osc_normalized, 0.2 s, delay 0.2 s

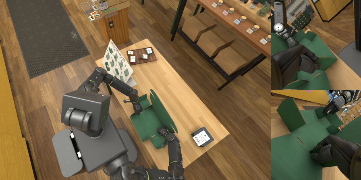R 421 -115 16, 4 0 -100, -8 100 0, 0, tips 13 34 104, 18 44 105, 4 43 104, -10 41 102, -23 40 91. L 328 120 68, -7 0 -100, 2 100 0, 0, tips 13 -32 104, 20 -41 105, 6 -41 104, -8 -35 47, -18 -35 43. Base. Camera 132 -170 1219, 23 38 -90, 87 -50 1

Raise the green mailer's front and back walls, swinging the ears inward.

[0.002, -0.001, -0.001, 0.000, 0.000, 0.000, 1.00, 0.000, 0.000, 0.000, 0.000, 0.000, 0.000, 0.000, 0.000, 0.000, 0.000, 0.000, 0.000, 0.000, 0.000, 0.000, 0.074, 0.000, -0.013, -0.056, -0.019, 0.013, 1.00, 0.000, 0.000, 0.000, 0.000, 0.000, 0.000, 0.000, 0.000, 0.000, 0.000, 0.000, 0.000, 0.000, 0.000, 0.000, 0.000, 0.000, 0.000]
